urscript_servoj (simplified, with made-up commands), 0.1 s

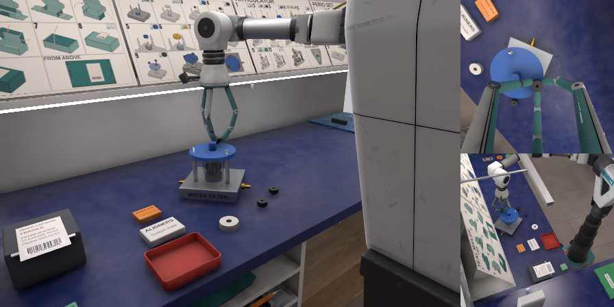R joints 85 36 -82 65 -96 92 -95, 651 -209 144, 0 0 -100, 55 -83 0, 21, tips 0 -17 199, 15 9 200, -15 9 199. Torso joints 451. Base. Camera -56 272 408, 75 -56 -35, -60 -80 -2
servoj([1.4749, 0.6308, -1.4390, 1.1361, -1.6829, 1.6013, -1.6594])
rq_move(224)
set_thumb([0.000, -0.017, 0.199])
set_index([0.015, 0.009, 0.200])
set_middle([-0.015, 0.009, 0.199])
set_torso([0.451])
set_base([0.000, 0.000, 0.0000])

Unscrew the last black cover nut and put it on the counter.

servoj([1.4835, 0.6325, -1.4497, 1.1360, -1.6727, 1.5987, -2.2969])
rq_move(245)
set_thumb([0.000, -0.003, 0.195])
set_index([-0.003, -0.003, 0.193])
set_middle([0.002, -0.001, 0.193])
set_base([0.000, 0.000, -0.0001])
